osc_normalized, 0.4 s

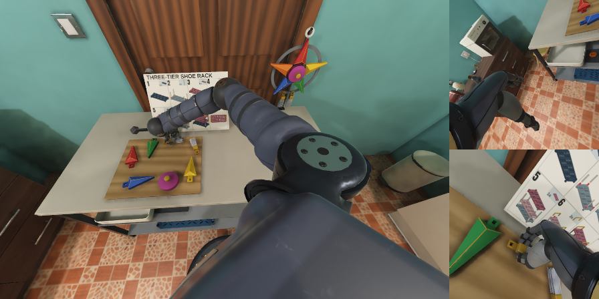R 663 -269 23, 1 0 -100, 73 -68 1, 19, tips 15 27 124, 24 61 126, 6 63 125, -10 40 62, -21 40 56. L 334 382 189, 0 0 -100, -100 0 0, 96, tips 15 12 123, 21 -106 124, 4 -106 125, -13 -107 122, -28 -104 102. Base. Head -49 52. Camera 99 -57 625, 40 -46 -79, -76 -65 0

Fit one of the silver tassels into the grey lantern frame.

[-0.007, -0.001, 0.101, 0.000, 0.000, 0.000, 0.90, 0.000, 0.000, 0.000, 0.000, 0.000, 0.000, 0.000, 0.000, 0.000, 0.001, 0.003, -0.025, -0.004, 0.002, -0.014, 0.000, 0.000, 0.000, 0.000, 0.000, 0.000, -1.00, 0.000, 0.000, 0.000, 0.000, 0.000, 0.000, 0.000, 0.000, 0.000, 0.000, 0.000, 0.000, 0.000, 0.000, 0.000, 0.000, 0.000, 0.000, 0.000, 0.000]
